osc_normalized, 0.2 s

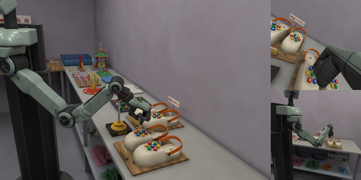R 284 668 135, 0 5 -100, 1 100 5, 0, tips 27 53 96, 23 58 149, 8 52 90, -14 49 80. Base. Camera 1264 453 667, -93 17 -33, 16 99 4

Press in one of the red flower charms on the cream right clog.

[-0.003, -0.063, 0.005, 0.037, -0.002, -0.212, 1.00, 0.000, 0.000, 0.000, 0.000, 0.000, 0.000, 0.000, 0.000, 0.000, 0.000, 0.000, 0.000, 0.000, 0.000, 0.000]
